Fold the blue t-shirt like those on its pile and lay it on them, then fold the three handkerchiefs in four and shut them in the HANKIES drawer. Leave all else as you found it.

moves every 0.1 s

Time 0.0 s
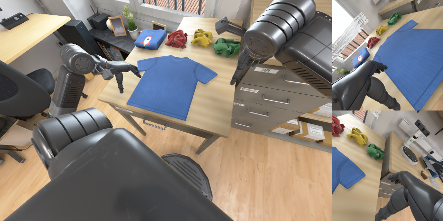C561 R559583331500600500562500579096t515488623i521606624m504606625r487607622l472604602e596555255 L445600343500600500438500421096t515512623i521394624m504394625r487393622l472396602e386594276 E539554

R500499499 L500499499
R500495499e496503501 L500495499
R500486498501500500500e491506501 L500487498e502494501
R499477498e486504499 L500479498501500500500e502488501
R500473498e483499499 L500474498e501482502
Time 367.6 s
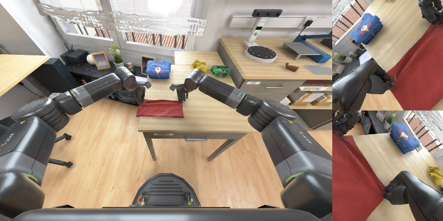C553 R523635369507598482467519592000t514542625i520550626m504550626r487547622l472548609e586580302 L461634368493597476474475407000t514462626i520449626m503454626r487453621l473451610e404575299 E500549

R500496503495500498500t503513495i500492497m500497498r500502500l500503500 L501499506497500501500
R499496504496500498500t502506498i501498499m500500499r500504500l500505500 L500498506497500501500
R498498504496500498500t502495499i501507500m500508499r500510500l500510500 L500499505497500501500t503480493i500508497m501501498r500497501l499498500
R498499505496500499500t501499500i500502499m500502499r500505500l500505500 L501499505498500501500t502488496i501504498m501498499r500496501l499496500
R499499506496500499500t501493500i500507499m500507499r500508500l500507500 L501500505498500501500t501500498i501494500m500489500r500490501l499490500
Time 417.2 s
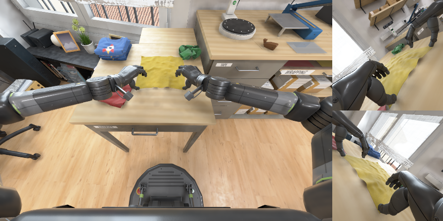C559 R519606359476587544457450575058t516509625i521582625m504582625r487583622l472585609e611568287 L467607358525586543457550425059t514492624i521417626m504418626r487417621l473415609e380560280 E500549

B476500500
Rt500496500 Lt502500501
Lt502500500
Rt500498499 Lt501499500
hold
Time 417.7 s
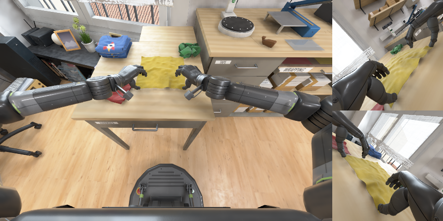C559 R518607358476587543457451575058t517509624i521582625m504582625r487583622l472585609e611567283 L467607358525587543457550425057t516490625i521417626m504418626r487417621l473415609e380560277 E500549

R500503499501500500500t499498499
R500502499t498498500
L500500500t499501500
Rt498498501 Lt499501499
hold
hold
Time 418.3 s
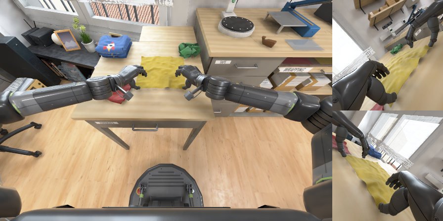C559 R518607358476587543457450575056t515511624i521582625m504582625r487583622l472585609e611568283 L467607358525587543457550425056t516489624i521417626m504418626r487417621l473415609e380560277 E500549

R499497499497500498500t499499500i500499500m500499500r500499500l500499500 L500497499497499502500t499499500i500501500m500501500r500501500l500501500
R499495499493501497500t499503500i499498500r500495500l500494500 L501495499493498504500t499496501r500506500l500506500
R498494499492501496500t500509499i499495500m500498500r500494500 L502493499492497505500t500489500i499505500m500503500l500506500
R498494497492501495500t500504500i500497500m500497500r500498500l500498500 L501494498492497505500t501486499i499506499m500504499r500505500l500505500
R498493497493501495500t501503500i500497500m500498500r500496500l500496500 L501494498492497504500t500501500i500500499m500501500r500501500l499500500
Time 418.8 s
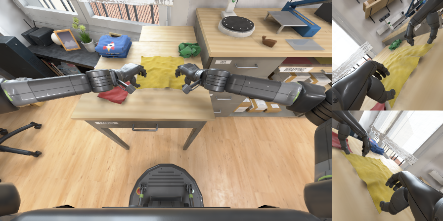C559 R518605357482593532455463581047t515516624i521578625m504580625r487578622l472580609e609561286 L467605357517593533457537418041t516478624i521423625m504421625r487423621l473421609e382552280 E500549

R498494498493501496500t500498500i501500500m500498500r500501500l500501500 L501494498493498504500t500505500i501500500m500501500r500499500l500498500
R499496499495501498500t500499500 L500496499495499503500i500499500l500498500
R499498499498500499500i500501500 Lt500502500
hold
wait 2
R501499499
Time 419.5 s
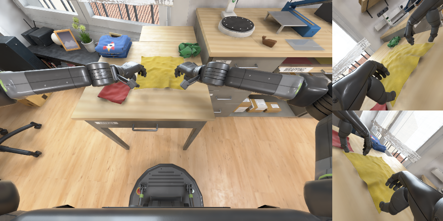C559 R518604356485595527455469584048t515515624i521578625m504578625r487579622l472581609e607557289 L467604357514595527457531415048t515485624i521422625m504421625r487422621l472419609e384547282 E500549

hold
L501499499
hold
R500499499
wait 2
R500500499 L500500500
Re498495500 Le503497501
R500500499e497493499 L500500499e504495500
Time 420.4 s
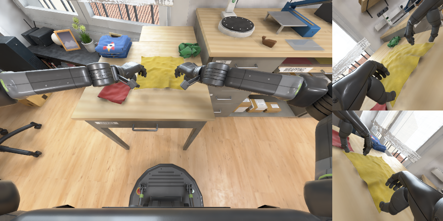C559 R518605356485595527455469584048t515515624i521578625m504578625r487579622l472581609e607557289 L467605357514595527457531415048t515485624i521422625m504421625r487422621l472419609e385548282 E500549

R500499499e496492497 L501499499e504493500
Re495492496 Le505494500
Re495490496 Le506492499
Re494490495 Le506491498
Re493490495 Le507491498
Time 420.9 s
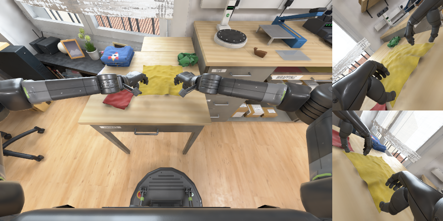C556 R518615362486595527455469584048t515515624i521579625m504578625r487579622l472581609e605562292 L467615363514595527457531415048t515485624i521422625m504421625r487422621l472419609e387553287 E500549

Re493489495 Le507491498
Re494490496 Le506492498
R500499499e494491496 L500499499e506493498
R500498499e495492496 Le505493498
Re496494497 L500498499e504494498
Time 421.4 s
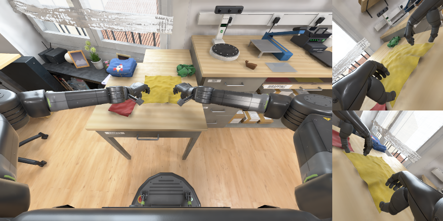C553 R518627368485595527455469584048t515515624i521579625m504578625r487579622l472581609e602569296 L468627369514595527457531415048t515485624i521422625m504421625r487422621l472419609e390561292 E500549

R501499499 Le503497499
L500497499
L500498499
hold
hold
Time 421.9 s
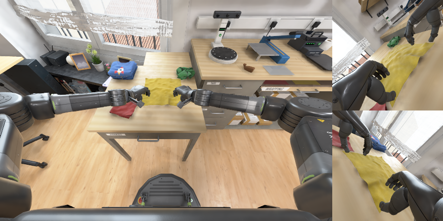C553 R518630369485595527455469584048t515515624i521579625m504578625r487579622l472581609e601570296 L467630370514595527457531415048t515485624i521422625m504421625r487422621l472419609e391563293 E500549

hold
hold
R499498499497501499500t500501500i500499500m500499500 L500498499498499501500t500499500i500501500m500501500l500501500
R499498499494501497500t500502500i500498500m500498500r500498500l500498500 L499498499495497503500t500498500i500502500m500502500r500502500l500502500
R498499499491502496500t500505500m500499500 L499499498491496504500t500495500
R498500498489503495500t500502500i500498500m500498500r500498500l500497500 L498500498488496505500t500498500m500502500l500502500
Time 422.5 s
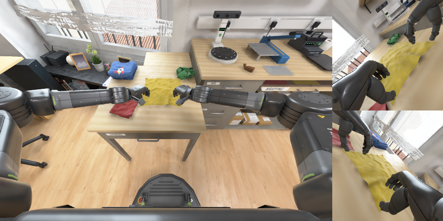C553 R517630369489597520455477587045t515517624i521577625m504577625r487577622l472579609e599566299 L467630369510597521459523412045t515483624i521423625m504423625r487423621l472421609e393559295 E500549

R497500499488503494500t500503500m500499500r500498500 L498500499488496505500t500497500i500501500r500502500
R498500499488503494500t500508499i500495500m500497500r500498500l501498500 L499500499488495505500t500492499i500505500m500503500r500502500l500503500e518477513
R498501499488503494500t500501500i500499500m500501500 L499501498488495506500t499500500i501500500m499500500l500502500
R498502499488503494500t500505499i500497500m500498500r500497500l500498500 L499501499487495506500t500495500i500503500m500502500r500503500l500503500
R499502500488503494500t500498500 L500502499487496505500t500502500i500501500m500502500r500502500
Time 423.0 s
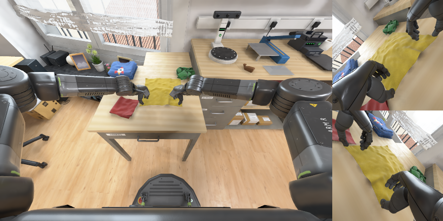C553 R517631368500600498459502591038t515522624i521574625m504576625r487575622l473577609e590560305 L465632368500600499466499406038t515478624i521425625m504425625r487425621l472424609e401548301 E500549

R499503501489503494500t500502500m500499500 L501502500488496505500t500497500m500502500
R499504500492502496500t500506499i500496499m500499500l500499500e484496507 L501504500492497504500t500502500m500502500
R499505499496501498500t500499500i500499500m499500500 L501505500496498502500t500496500i500501500m500501500
R500506499i500501500m500498500 L500506499t500502500
R501506499t500495501 L500506498
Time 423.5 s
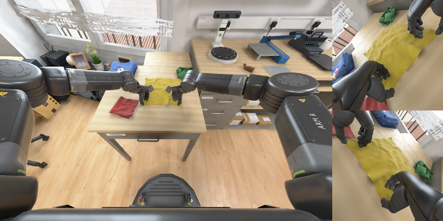C553 R516634368506599486463515591034t515524624i521571625m504574625r487573622l472575609e584559307 L465634368495599486471485406033t515476624i521428625m504428625r487427621l472425609e407548304 E500549

R501504496500500500500i500501500 L501504496500500500500
R501501493 L502501493
R503499488 L503499488
R505499483 L503498484
R505499481 L504499481e497494498
